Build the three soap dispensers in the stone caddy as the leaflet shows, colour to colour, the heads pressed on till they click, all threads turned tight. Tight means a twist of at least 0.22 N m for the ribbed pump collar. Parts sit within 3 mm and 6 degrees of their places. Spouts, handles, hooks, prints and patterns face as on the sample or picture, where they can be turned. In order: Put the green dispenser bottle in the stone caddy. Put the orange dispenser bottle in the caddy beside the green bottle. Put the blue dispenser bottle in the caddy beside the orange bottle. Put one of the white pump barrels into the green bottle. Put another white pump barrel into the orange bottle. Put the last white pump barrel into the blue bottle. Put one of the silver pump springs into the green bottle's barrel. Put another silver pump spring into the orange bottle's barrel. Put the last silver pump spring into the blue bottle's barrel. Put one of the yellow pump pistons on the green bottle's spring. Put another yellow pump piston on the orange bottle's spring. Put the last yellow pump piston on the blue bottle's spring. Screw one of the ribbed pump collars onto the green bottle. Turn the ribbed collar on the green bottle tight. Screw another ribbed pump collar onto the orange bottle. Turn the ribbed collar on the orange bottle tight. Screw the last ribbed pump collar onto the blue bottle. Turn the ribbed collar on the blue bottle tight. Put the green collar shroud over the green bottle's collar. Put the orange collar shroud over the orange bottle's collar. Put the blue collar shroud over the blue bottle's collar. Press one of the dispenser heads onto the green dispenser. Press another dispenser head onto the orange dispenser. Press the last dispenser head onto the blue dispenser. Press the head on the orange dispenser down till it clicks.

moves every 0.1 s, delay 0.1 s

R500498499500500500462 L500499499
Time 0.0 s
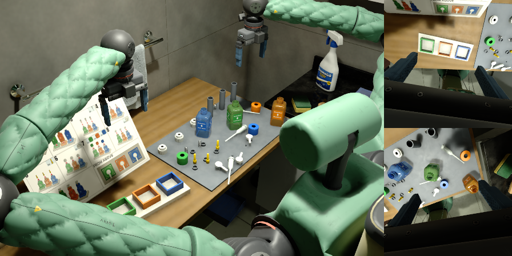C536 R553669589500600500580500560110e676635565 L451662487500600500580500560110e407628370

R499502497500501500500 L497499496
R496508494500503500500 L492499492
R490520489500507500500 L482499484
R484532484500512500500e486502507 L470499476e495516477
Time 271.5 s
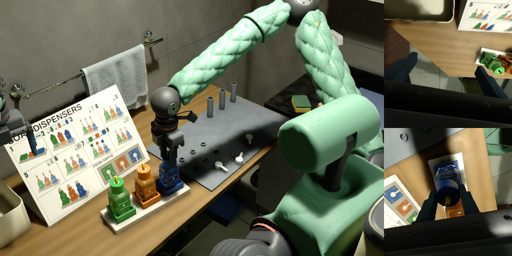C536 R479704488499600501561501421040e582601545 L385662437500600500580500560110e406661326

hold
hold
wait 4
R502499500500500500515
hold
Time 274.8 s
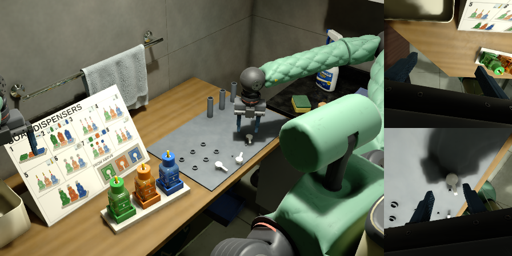C536 R552725553499600500600501493055e676649570 L385661437500600500580500561110e406662326

R502507501
hold
R501499500500500500500
hold
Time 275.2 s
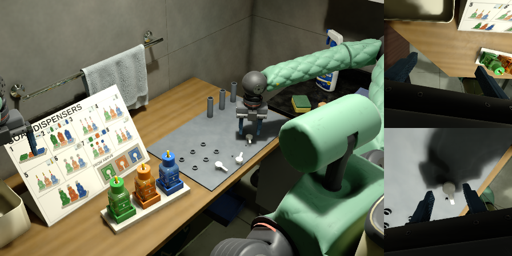C536 R553728554500600500600500494055e676650571 L385662437500600500580500560110e406662326

R502499500500500500493
R502503499
R502509499
R502512499
R502512500
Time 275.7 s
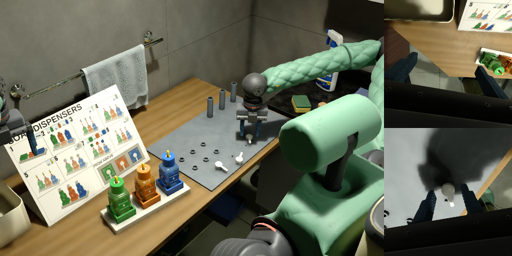C536 R553731553500600500600500494048e676651571 L385662437500600500580500560110e406662326

R502507500
R501502500
hold
R501499500500499500497
R502499500500499500497
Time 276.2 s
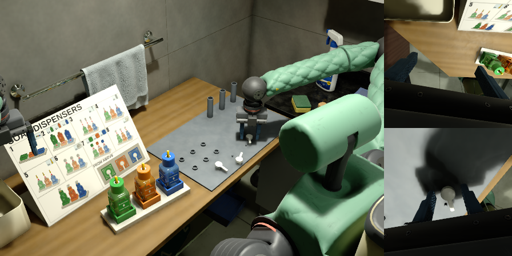C536 R553733554500600500600500494048e675652572 L385662437500600500580500560110e406662326

Re495497501
hold
hold
R501499499500500500460
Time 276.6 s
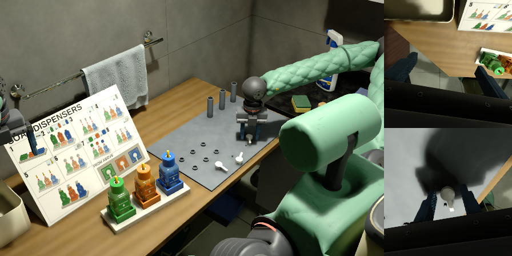C536 R553733554500600500600500495045e675651572 L385662437500600500580500561110e406662326

R501499500500500500460
R501499500500500500475
hold
hold
R501494500
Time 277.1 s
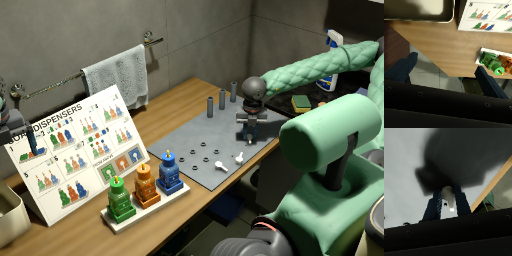C536 R553733554500600500600500495024e675651572 L385662437500600500580500560110e406662326

R500487499
R494476493500499500500
R486467486500497500500e481481501
R475466477500495500500e467474503
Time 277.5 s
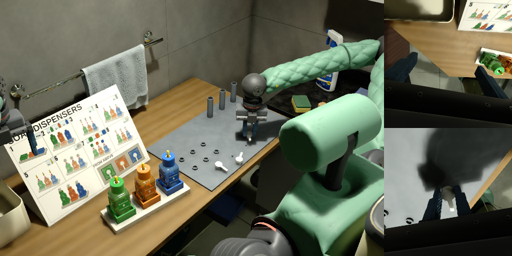C536 R551726552500600500600500496024e672647571 L385661437500600500580500561110e406662326

R465468469500493500500e454469504
R460473464499492500500e446469504
R457476462499492501500e442471502
R458478463500492501500e442475500
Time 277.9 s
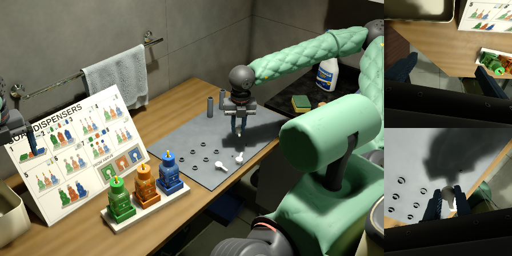C536 R535713538501600500600499506024e652633572 L385662437500600500580500561110e406662326

R458478462500492501500e440477498
R458478462500492501500e440479496
R458478462500492501500e441481493
R457478461499492500500e440483491
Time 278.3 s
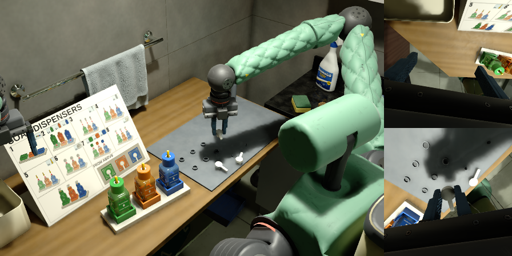C536 R516704522500600501598500518024e627622570 L385662437500600500580500560110e406661326

R457479462499492500500e441485488
R458479463500492501500e443487486
R459478463500491501500e444488484
R459478463500491501500e445490482
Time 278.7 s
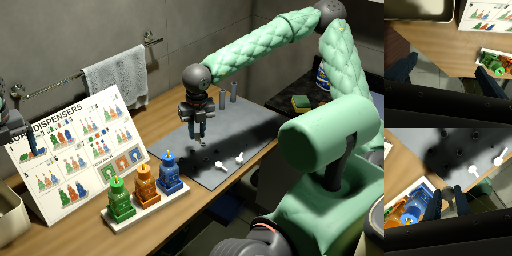C536 R497696506500600501595500530024e604615563 L385662437500600500580500560110e406661326

R459478463500492501500e445492480
R457478462500492500500e444493478
R457478462500492500500e445495476
R457478462500492501500e447497474
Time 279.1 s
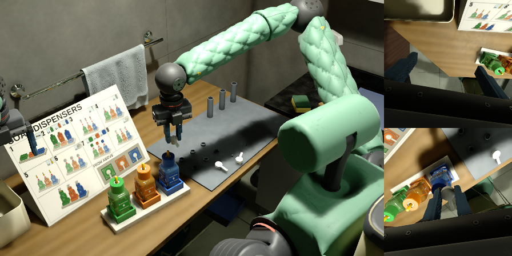C536 R478687490500600501591499542024e582610553 L385661437500600500580500560110e406661326

R458478462500491501500e448498472
R458480461500491501500e448500471
R457482461500492501500e447503469
R458491463500492501500e449507469
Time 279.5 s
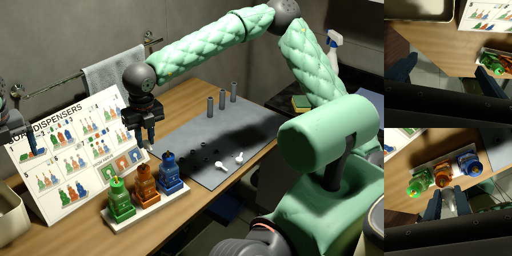C536 R459678473500600501585500553024e562609541 L385661437500600500580500560110e406661326

R460501465500492501500e451511470
R472515474500494500500e460515479
R486524486e473517491
R496522496500499501500e484515499
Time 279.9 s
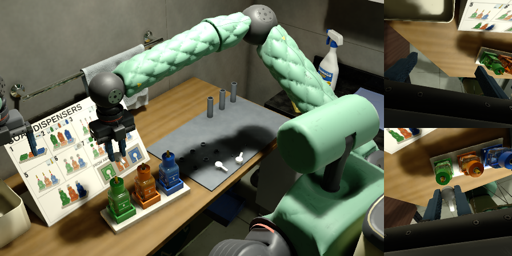C536 R444681460500600501579499561024e547612532 L385662437500600500580500560110e406661326

R501515500e489511500
R502507500
hold
hold
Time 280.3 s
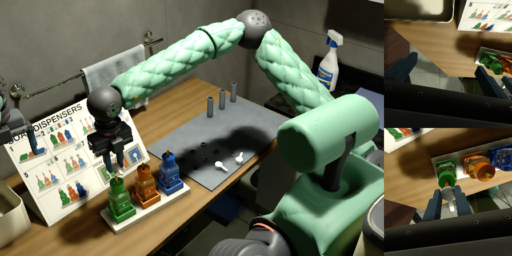C536 R443688460500600501579500561024e546614532 L385661438500600500580500560110e406661326

hold
R502498500
hold
hold
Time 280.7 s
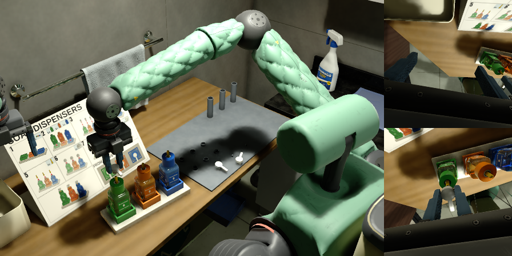C536 R443688460500600501579500561024e546614532 L385662437500600500580500561110e406661326

R503498500
hold
R502498500
hold
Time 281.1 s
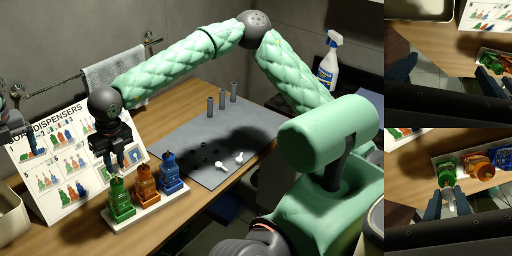C536 R443687460500600501579500561024e546614533 L385662437500600500580500560110e406661326

hold
R500504499500502500500
R499509498500503500500
R500510499
R501509500
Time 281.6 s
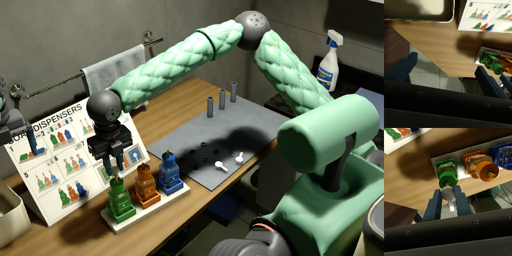C536 R443691460500600501580500559024e545615532 L385662437500600500580500560110e406661326

R502508500
R502508500
R501510500
R501513500
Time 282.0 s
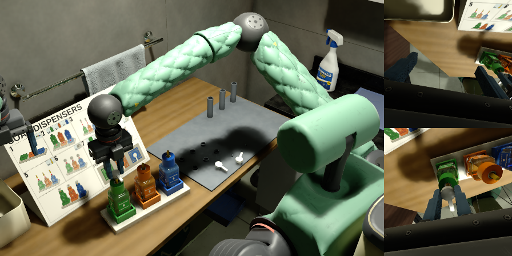C536 R443693460499600501580500559024e544617533 L385661437500600500580500560110e406661326

R501515500e492509499
R501515501e493508499
R501513501500500500500
R501512500
